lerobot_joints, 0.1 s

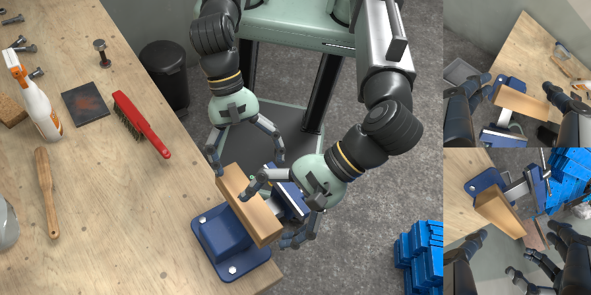R joints -6 106 150 20 -80 -103, 689 -13 1130, 39 39 -84, -40 89 22, 100, tips 0 -59 145, 12 58 147, -12 58 147. L joints 1 103 258 36 -79 71, 802 43 1147, 37 -57 -74, -40 -81 42, 85, tips 0 52 146, 12 -50 147, -12 -50 147. Torso joints 669. Camera 1088 35 1746, -55 -14 -82, -25 97 1
{"right_j1.pos": -6.5, "right_j2.pos": 105.9, "right_j3.pos": 150.1, "right_j4.pos": 20.3, "right_j5.pos": -79.5, "right_j6.pos": -103.4, "right_grip.pos": 79, "right_thumb_x.pos": 0.0, "right_thumb_y.pos": -59.4, "right_thumb_z.pos": 145.3, "right_index_x.pos": 11.5, "right_index_y.pos": 57.9, "right_index_z.pos": 146.7, "right_middle_x.pos": -11.5, "right_middle_y.pos": 58.0, "right_middle_z.pos": 146.7, "left_j1.pos": 1.0, "left_j2.pos": 102.7, "left_j3.pos": 257.5, "left_j4.pos": 35.7, "left_j5.pos": -79.1, "left_j6.pos": 71.5, "left_grip.pos": 67, "left_thumb_x.pos": 0.0, "left_thumb_y.pos": 51.6, "left_thumb_z.pos": 145.8, "left_index_x.pos": 11.5, "left_index_y.pos": -50.0, "left_index_z.pos": 146.8, "left_middle_x.pos": -11.5, "left_middle_y.pos": -50.0, "left_middle_z.pos": 146.8, "t1.pos": 668.7}

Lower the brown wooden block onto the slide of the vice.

{"right_j1.pos": -5.8, "right_j2.pos": 107.0, "right_j3.pos": 127.0, "right_j4.pos": 21.6, "right_j5.pos": -79.6, "right_j6.pos": -93.0, "right_grip.pos": 80, "right_thumb_x.pos": 0.0, "right_thumb_y.pos": -59.4, "right_thumb_z.pos": 145.4, "right_index_x.pos": 11.5, "right_index_y.pos": 58.3, "right_index_z.pos": 146.4, "right_middle_x.pos": -11.5, "right_middle_y.pos": 58.4, "right_middle_z.pos": 146.4, "left_j1.pos": 1.0, "left_j2.pos": 102.7, "left_j3.pos": 257.5, "left_j4.pos": 35.7, "left_j5.pos": -79.1, "left_j6.pos": 71.5, "left_grip.pos": 67, "left_thumb_x.pos": 0.0, "left_thumb_y.pos": 51.7, "left_thumb_z.pos": 146.0, "left_index_x.pos": 11.5, "left_index_y.pos": -50.2, "left_index_z.pos": 146.7, "left_middle_x.pos": -11.5, "left_middle_y.pos": -50.2, "left_middle_z.pos": 146.7, "t1.pos": 668.7}
